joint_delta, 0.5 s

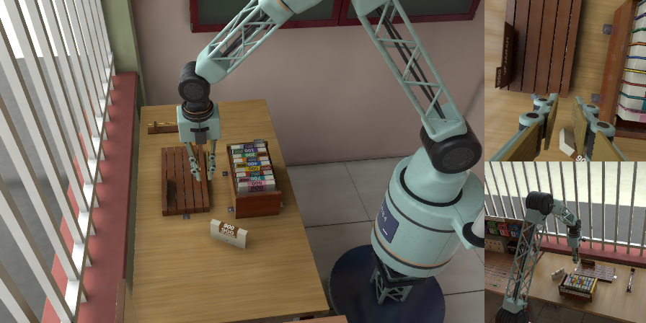R joints 8 34 104 0 44 82, 763 -106 175, -3 0 -100, -100 0 3, 22. Torso joints 91. Base. Camera 798 876 1156, -12 -71 -69, -99 14 2

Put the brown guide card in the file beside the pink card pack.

R500590345501550499492 B500500500
